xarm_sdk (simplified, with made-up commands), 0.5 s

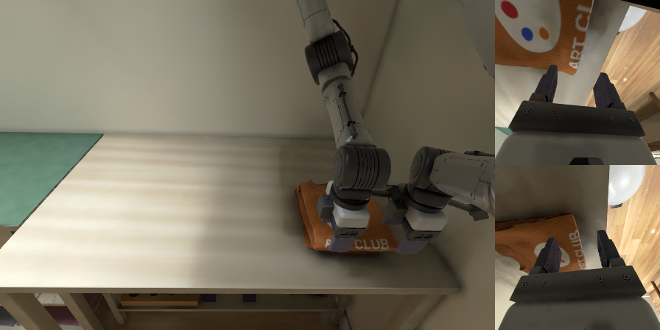R 364 -123 885, 0 8 -100, 7 -99 -8, 62. L 228 -129 884, 0 7 -100, 7 -100 -7, 62. Base. Camera 56 -512 1308, -4 82 -57, 100 7 3
right.set_servo_cartesian([363.7, -122.6, 885.0, -175.6, -0.5, 3.9])
right.set_gripper_position(557)
left.set_servo_cartesian([227.6, -129.1, 884.4, -176.1, -0.1, 3.8])
left.set_gripper_position(558)
base.move(0.0, 0.0, 0.0)

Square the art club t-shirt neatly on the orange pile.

right.set_servo_cartesian([359.3, -86.6, 922.4, -177.7, 0.1, 3.8])
right.set_gripper_position(665)
left.set_servo_cartesian([222.4, -96.1, 921.9, -178.0, 0.1, 3.8])
left.set_gripper_position(666)
base.move(0.0, -0.1, 0.0)
